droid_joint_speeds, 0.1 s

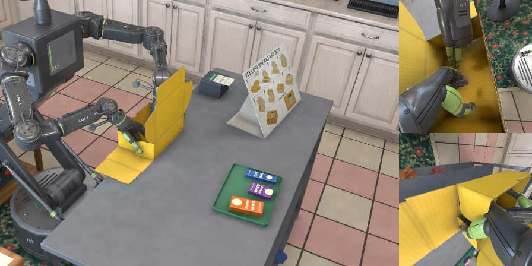R joints 57 38 -68 107 44 -65 -61, 539 -110 849, 78 -23 -59, -15 84 -52, 0, tips 17 39 125, 21 55 120, 6 48 110, -18 129 112, -30 108 100. L joints 86 22 -96 79 91 -67 -10, 508 57 847, -15 34 -93, -36 85 38, 50, tips 15 -13 124, 21 -77 125, 4 -79 125, -12 -81 122, -28 -83 110. Torso joints 375. Base. Camera 1254 -1318 1946, -30 76 -58, 90 42 8

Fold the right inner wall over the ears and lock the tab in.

[0.00, 0.00, 0.00, 0.00, 0.00, 0.00, 0.00, 1.00, -0.017, 0.007, -0.009, 0.000, 0.000, 0.000, 0.000, 0.000, 0.000, 0.020, -0.019, 0.001, 0.000, 0.000, 0.000, 0.00, 0.00, 0.00, 0.00, 0.00, 0.00, 0.00, 0.42, 0.000, 0.000, 0.000, 0.000, 0.000, 0.000, 0.000, -0.013, 0.002, 0.000, 0.000, 0.000, 0.000, 0.000, 0.000, 0.000, 0.000, 0.000, 0.00]
